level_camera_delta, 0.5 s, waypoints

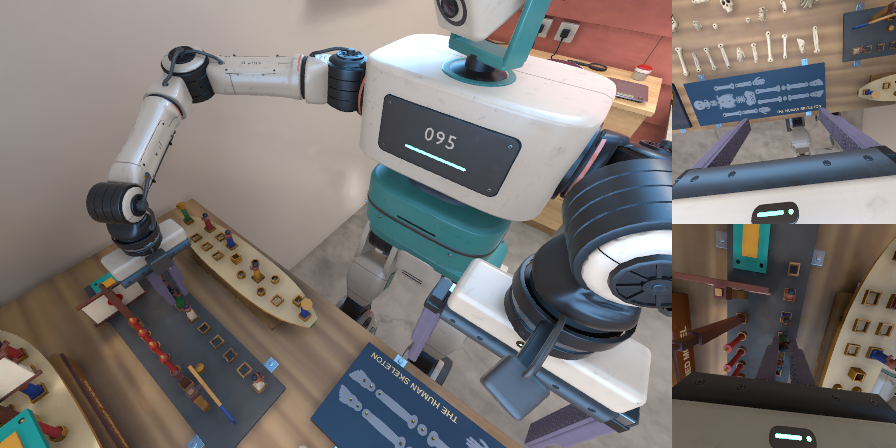R -324 593 356, 0 100 0, 63 0 78, 18. L 163 378 112, 0 100 0, -78 0 63, 128. Base. Camera 644, 2 72 69, 100 -3 0

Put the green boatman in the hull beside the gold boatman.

R583415496502430500482 L500500500 B500500500
